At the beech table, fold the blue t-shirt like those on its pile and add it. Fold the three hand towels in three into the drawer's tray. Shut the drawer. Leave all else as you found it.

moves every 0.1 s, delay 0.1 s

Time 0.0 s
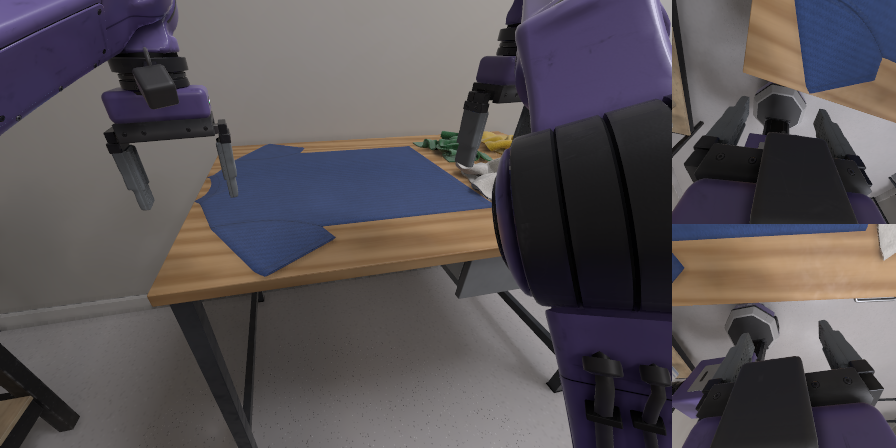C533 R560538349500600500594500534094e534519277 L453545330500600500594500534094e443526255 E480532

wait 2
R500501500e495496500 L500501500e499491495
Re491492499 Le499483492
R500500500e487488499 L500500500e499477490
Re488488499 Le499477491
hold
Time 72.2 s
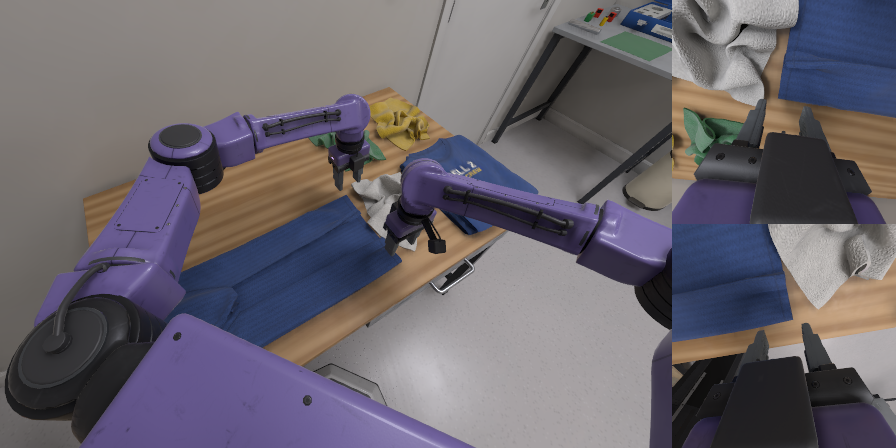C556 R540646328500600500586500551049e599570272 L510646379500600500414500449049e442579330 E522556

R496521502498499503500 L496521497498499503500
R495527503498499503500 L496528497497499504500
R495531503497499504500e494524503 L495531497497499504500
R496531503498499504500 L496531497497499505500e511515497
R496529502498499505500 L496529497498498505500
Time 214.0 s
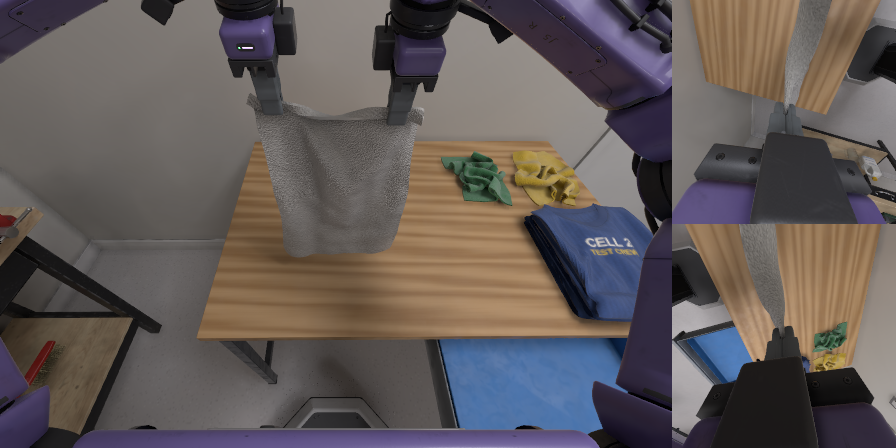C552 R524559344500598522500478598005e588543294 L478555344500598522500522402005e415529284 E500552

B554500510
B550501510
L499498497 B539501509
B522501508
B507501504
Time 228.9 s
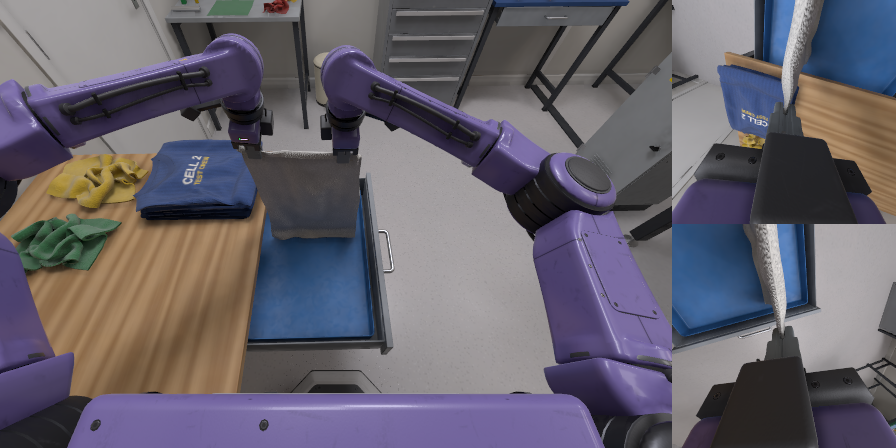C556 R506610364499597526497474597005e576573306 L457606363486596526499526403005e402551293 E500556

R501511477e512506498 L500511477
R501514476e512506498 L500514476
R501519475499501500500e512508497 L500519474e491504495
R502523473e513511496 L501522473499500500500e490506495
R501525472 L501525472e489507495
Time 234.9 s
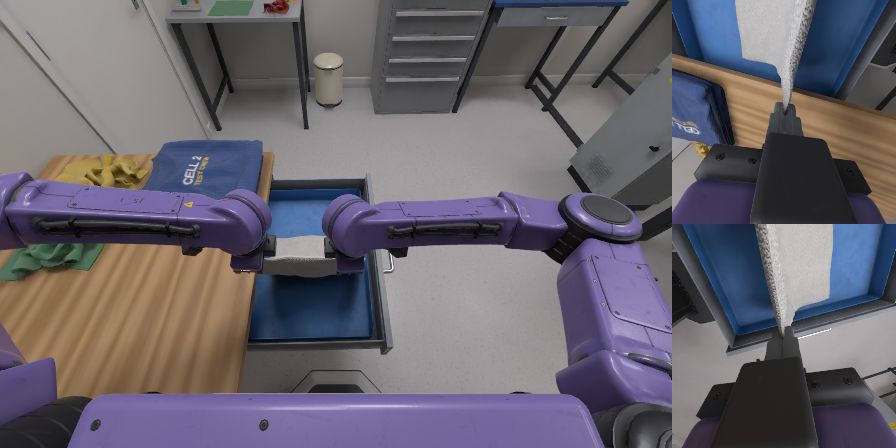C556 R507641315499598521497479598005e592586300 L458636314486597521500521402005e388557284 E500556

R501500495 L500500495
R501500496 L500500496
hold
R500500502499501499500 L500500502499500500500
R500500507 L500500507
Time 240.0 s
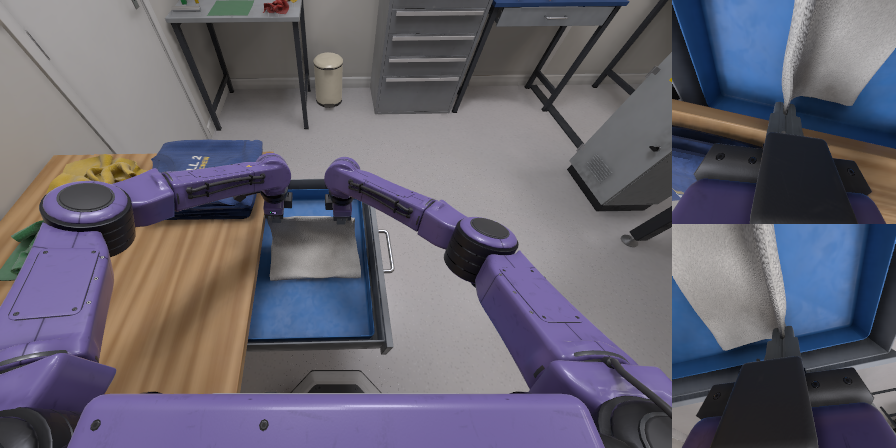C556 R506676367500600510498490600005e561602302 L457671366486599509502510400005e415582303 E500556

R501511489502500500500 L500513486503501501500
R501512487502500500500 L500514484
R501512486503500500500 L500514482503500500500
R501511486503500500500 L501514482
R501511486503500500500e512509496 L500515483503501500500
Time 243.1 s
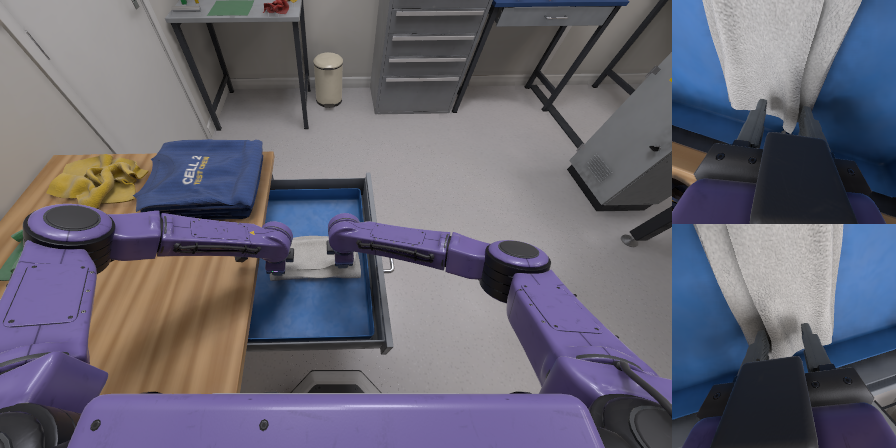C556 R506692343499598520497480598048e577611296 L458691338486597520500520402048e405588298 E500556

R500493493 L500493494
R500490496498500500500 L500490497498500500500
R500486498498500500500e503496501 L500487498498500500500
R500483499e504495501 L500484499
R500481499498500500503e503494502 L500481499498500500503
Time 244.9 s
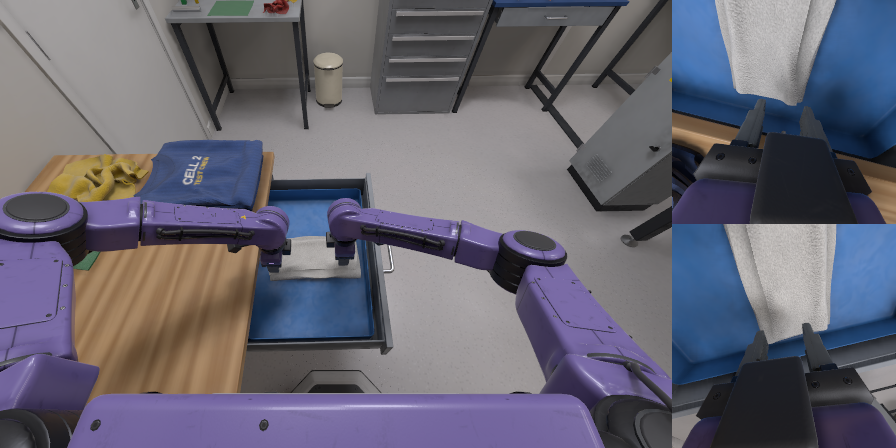C556 R507679341499599514497486599051e581606297 L458678336486598513501514401051e401580297 E500556

R500471502e502488505 L501470502499499498500
R500468503498500499500e502487505 L502466503499499497500
R500464504497500500500e503485505 L502462505498499497500
R501461504497500500500e502482506 L502461507498500496500
R501461505497500500500e502481506 L502462508497500496500
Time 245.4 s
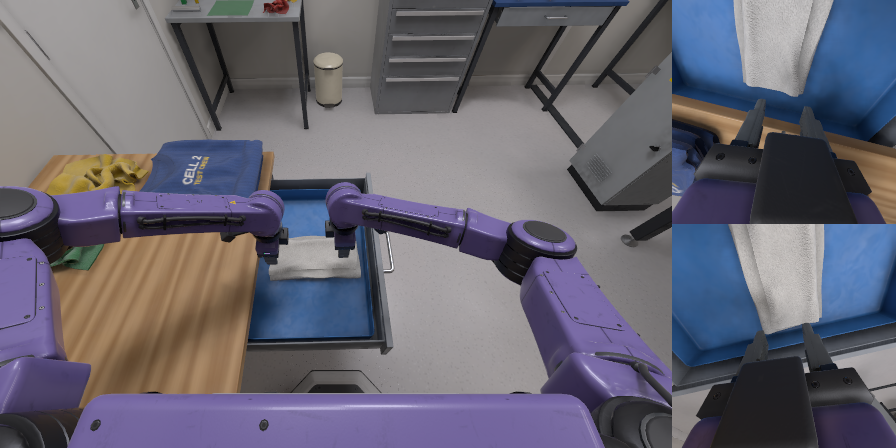C556 R506669341500599512497488599051e582601300 L458668336489599512502513401051e398575295 E500556

R501464505497500500500e500482506 L502465509498499496500
R500467505497499500500e498484506 L502470510498496497500
R500470506497498500500e498485505 L501475511498493497500
R500472506497496499500e498486504 L501478513498488497500
R500473506498495499500e497487504 L501480515498485498500
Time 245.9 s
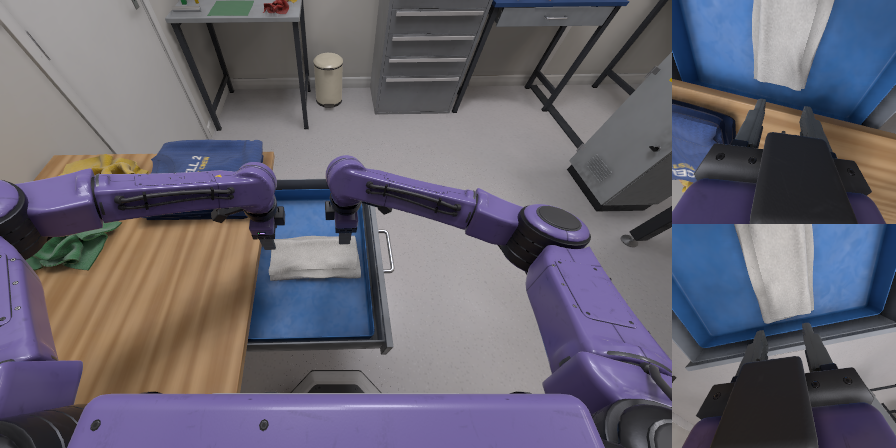C556 R507653344499600507496493600051e582594302 L459653340494599509506509401051e396569293 E500556

R500474506498495499500 L501481518498482498500
R500475507498495500500 L502482519498482498500
R500476507498495500500 L502483522499482498500
R500477508498495500500 L501484524499482498500
R500479507499494500500 L501485526499482498500
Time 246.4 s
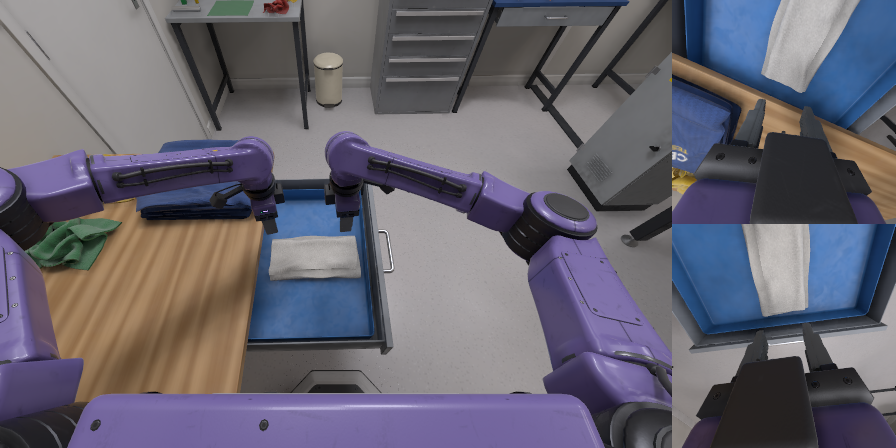C556 R507642346500600504489496599051e581588304 L459645347496600505528506404051e399565295 E500556

R500480508499494500500 L501486528499482498500
R500482508499494499500e494494502 L501488530499482498500e517500510
R500483508498495499500 L501490532499482498500
R500486508498495499500 L500492531499483498500
R500489508498495500500 L500494530499484498500
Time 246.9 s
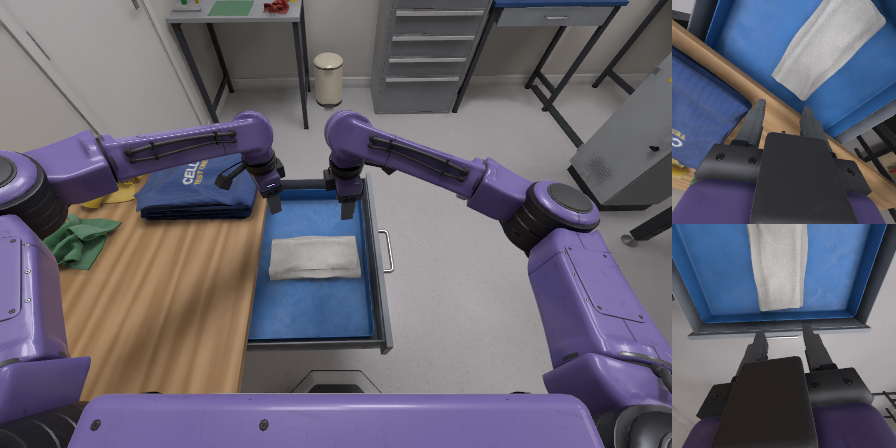C556 R507634350500600502481498598051e578584305 L460640359497600502552503414051e405564299 E500556

R500491507499496500500 L500495527499486498500
R501493506499497500500 L500497524499488499500
R501495505499497500500 L500498520500490499500
R500497504 L500499516500492499500
hold
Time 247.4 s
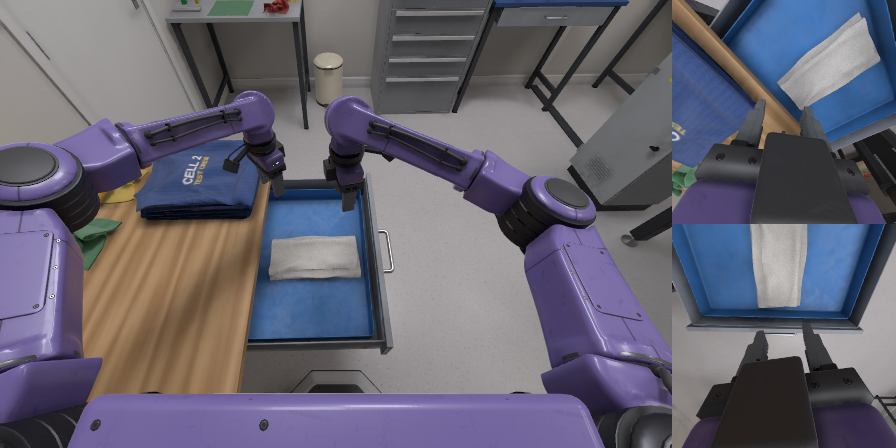C556 R507631352500600500476500597051e576582305 L460638369499600500567500426051e413565302 E500556

L500500505
L500500502
hold
hold
hold
B500500504
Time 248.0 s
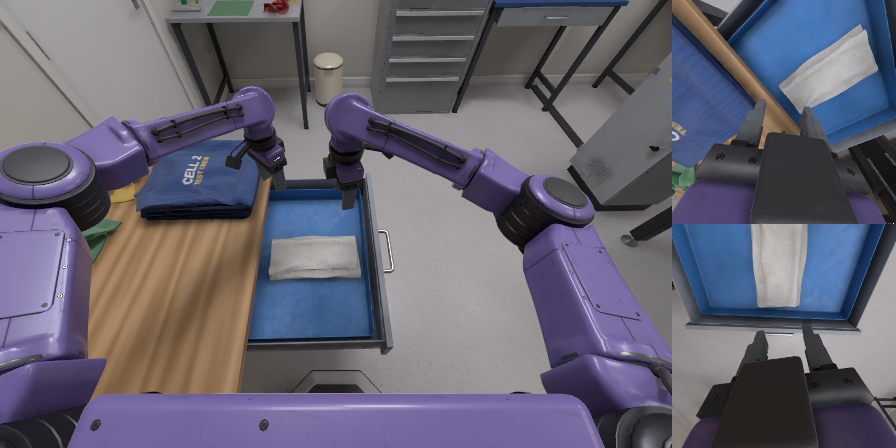C556 R507630353500600500475500597051e576582306 L460638372500600500570500429051e415565303 E500556

B500500516
B500500534
L497499499 B500500551
R497500500 B500500563
R497500500 L496500499 B500500570
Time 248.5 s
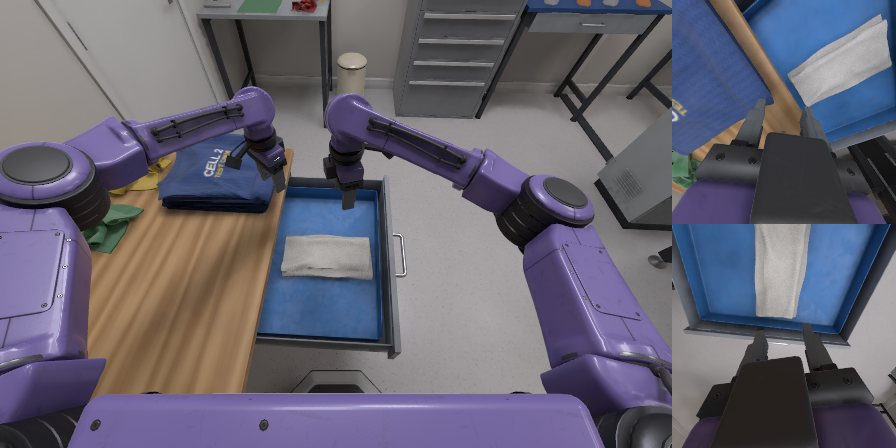C556 R507631353500600500475500597051e577582304 L460638372500600500570500429051e417565305 E500556

B500500572
R500499499 B500500569
B500500560
B500500546
B500500529
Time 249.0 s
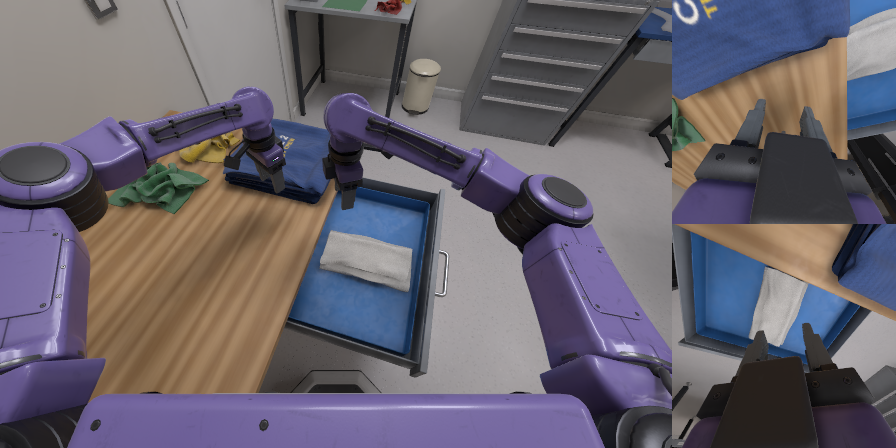C556 R507630353500600500475500597051e577582304 L460638372500600500570500429051e417565304 E500556

R502500500 L503499500 B501500514
R503500500 B507500512
B516500524
B527501542
B536502557
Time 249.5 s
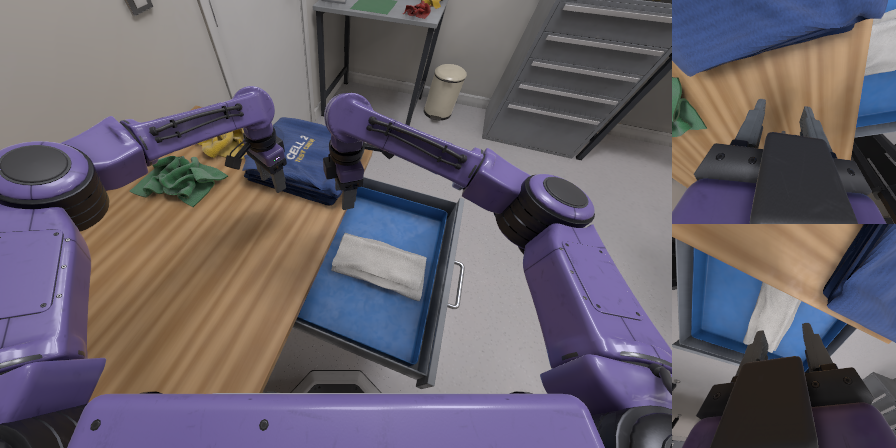C556 R506630353499600500475500597051e576582305 L459637372500600501570501429051e415565304 E500556

R495502503 L495503503 B543503568
B547503573
R498500500500499500500 B549503575
B547503573
B543503568
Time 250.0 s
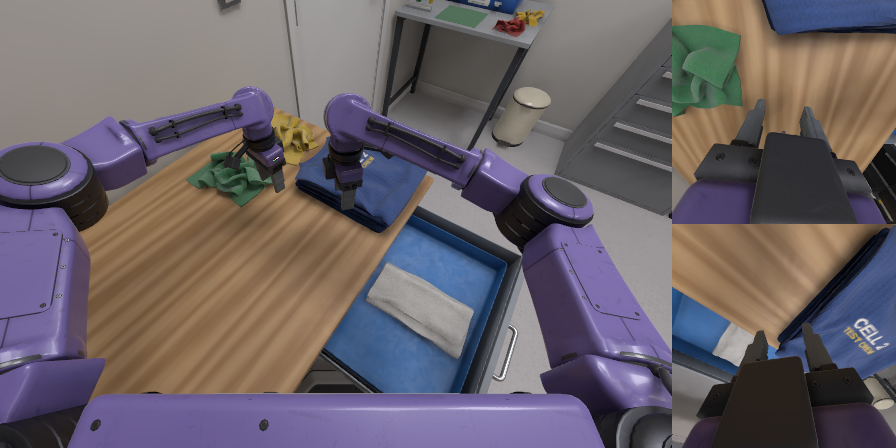C556 R506630353500600500474500597051e577582301 L459638372500600500570500429051e417565303 E500556

B536502557
R500499498 B528501542
B517501527
R504498497 L503498497
R504498497501501500500 L504498498
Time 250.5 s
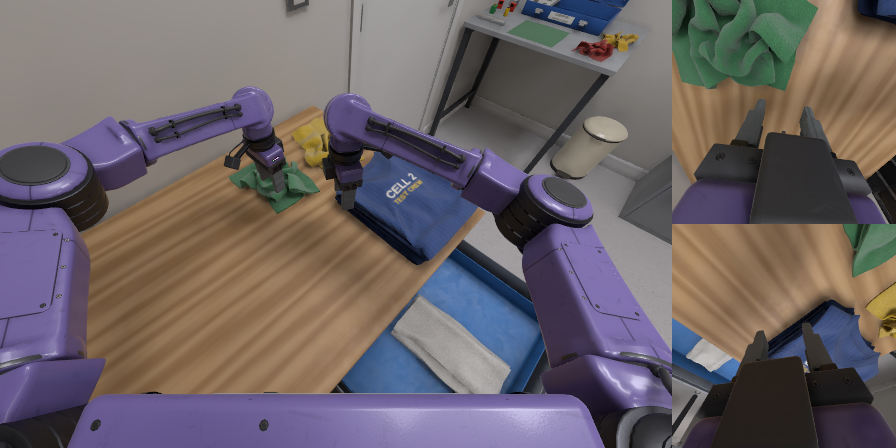C556 R507631353500600499474501597051e576582304 L460638372500600500570500429051e416565302 E500556

L503498498
hold
hold
hold
hold
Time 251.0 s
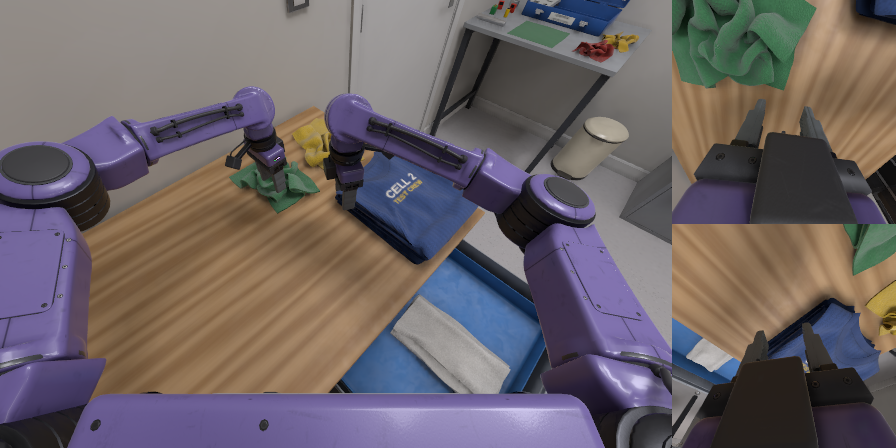C556 R507631353500600500475500597051e576582305 L460638372500600500570500429051e415565303 E500556

hold
hold
hold
hold
E503499
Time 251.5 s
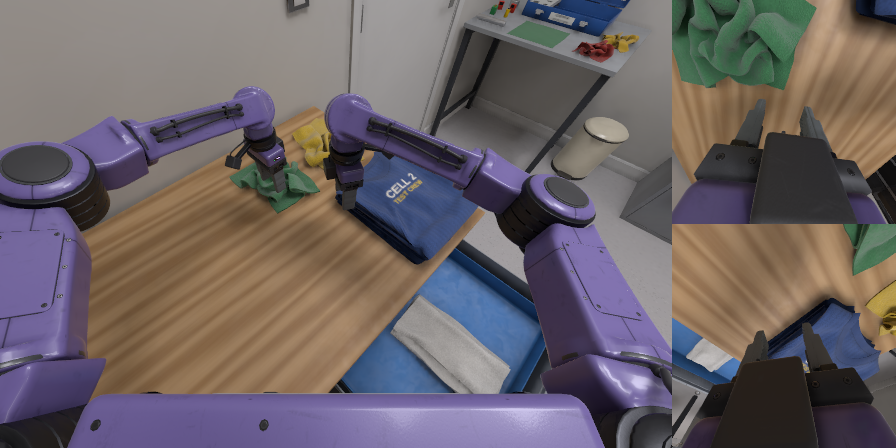C556 R507630353500600500475500597051e576582306 L460638372500600500570500429051e415565303 E500556

E516492
E531485
E536482
hold
hold
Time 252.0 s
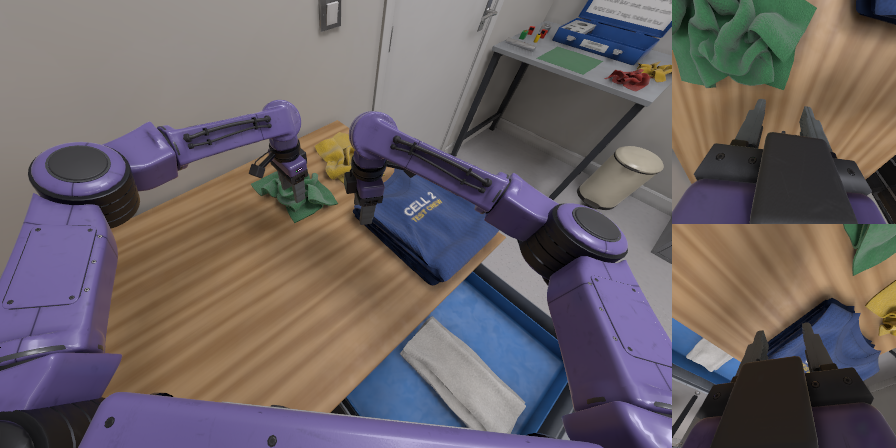C553 R520632351500600500485500599051e583583297 L475639375500600500562500422051e424566311 E506553

hold
hold
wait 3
L503504501
L505509503501501501500
L509515504
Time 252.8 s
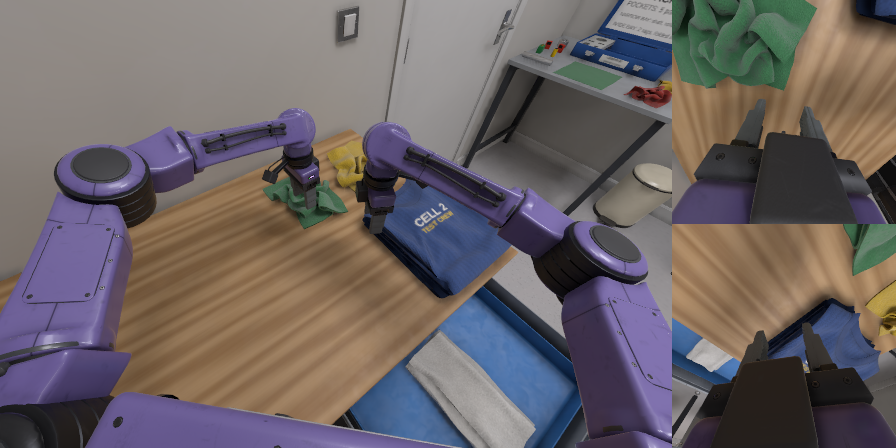C552 R524632350500600500488500599051e586583294 L480640376500600500560500420051e426567313 E508552

L510518506502502501500
L513522507502502501500
L513524508503503502497
L514527508503503502500
L513528507503503502500
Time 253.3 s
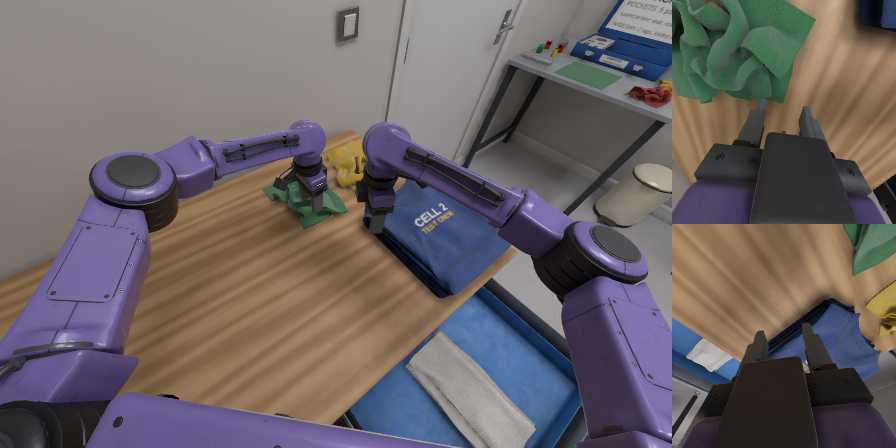C552 R524632350500600500488500599051e586583294 L485648378498600502558503418048e433571315 E508552

L511528506503503502500
L509527505503503502500
L506526503503502501500e511517501
L503524502503502501500e506516500
L501523501
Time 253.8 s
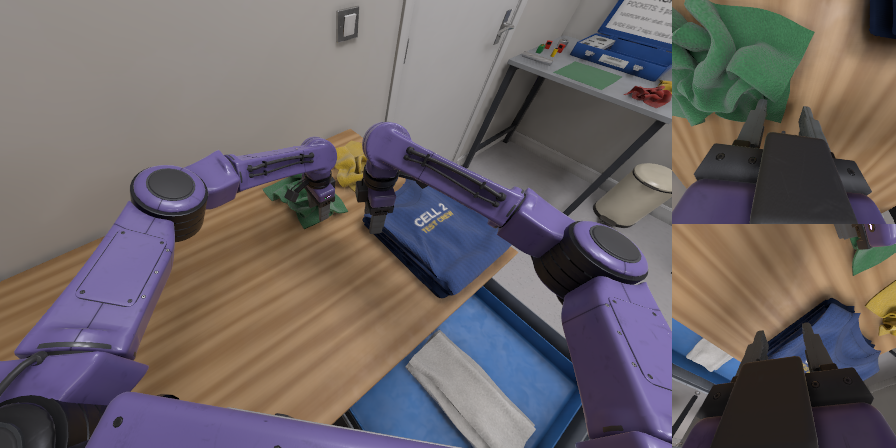C552 R524632350500600500488500599051e585583294 L488658380496600506554507416048e440577315 E508552

L500521501
L499517501
L499512501
L497507504
L496504507
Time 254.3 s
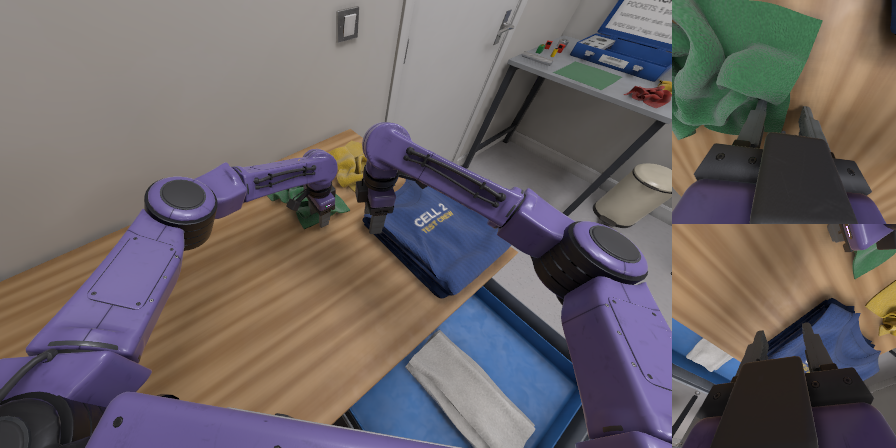C552 R524632350500600500488500599051e585583294 L488666381495600508553509416048e442582315 E508552

L494503509
L494504509
L496504507
L497504504
L499504501
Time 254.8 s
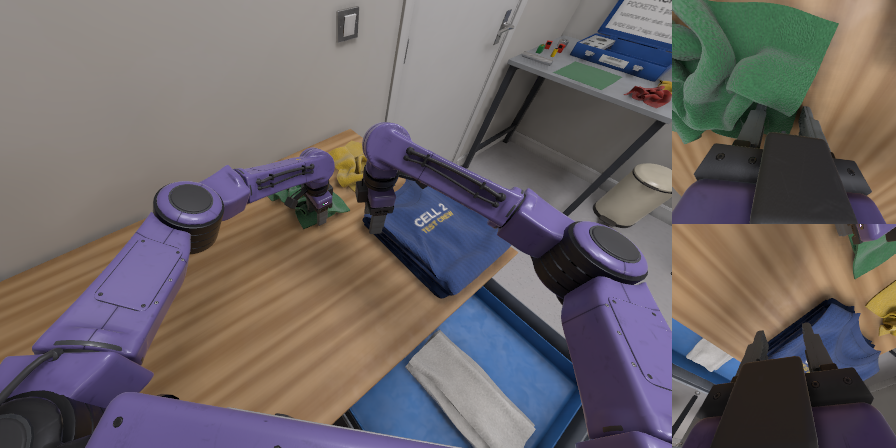C552 R524632350500600500488500599051e586583294 L487667384495600508553509416048e444584315 E508552

L499505500
L500506500
L500506500
hold
hold
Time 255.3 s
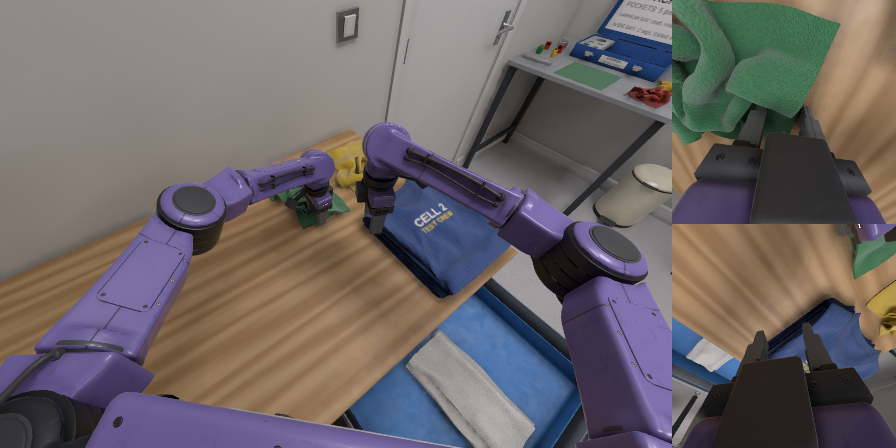C552 R524632350500600500488500599051e585584294 L486668385495600508553510416048e445585315 E508552

L499505500
L499505500499500499495
L498505501500500500500
L498505502500500500493
L498505503501500501500
L498505503501500501494
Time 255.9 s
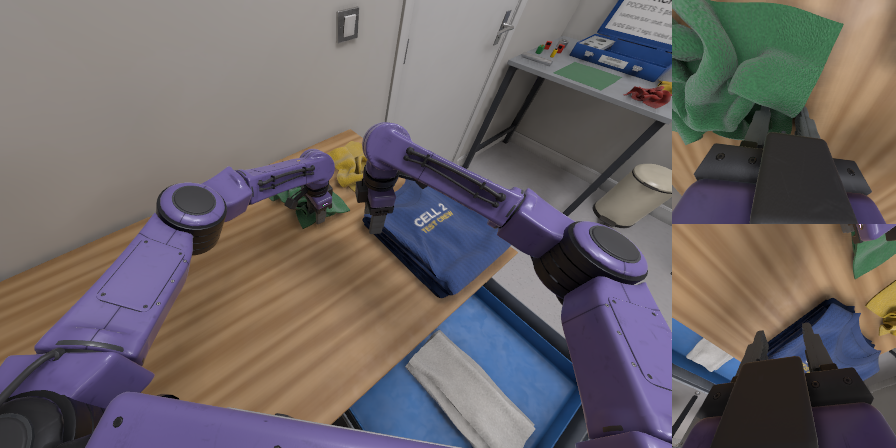C552 R524632350500600500488500599051e586584294 L486668385494599509553511416037e445585315 E508552

L497505504502500501500
L497505503502500501494
L497505504502500501500
L497505503502500501494
L497505504
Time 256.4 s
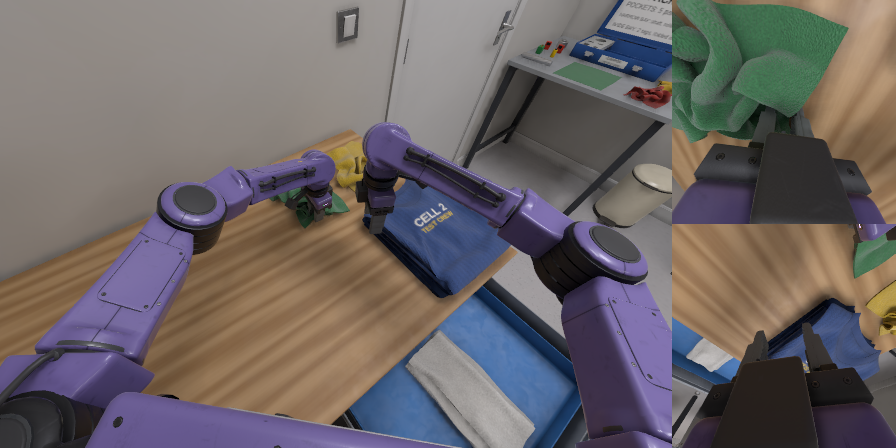C552 R524632350500600500488500599051e585584294 L485668386492599512553515417025e445585315 E508552

L497505504500500500494
L496505505
L497505504499500500495
L497505504
L497505503499500500497
